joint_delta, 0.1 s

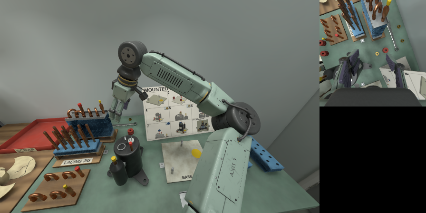R joints 25 106 -55 107 118 -93 1, 553 296 227, -1 39 -92, 100 5 1, 71. Torso joints 591. Base. Head 17 33. Camera 241 26 492, 81 24 -54, 29 -96 0

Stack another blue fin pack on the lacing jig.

R566500496502505478491500 T499 B500500500 E499500
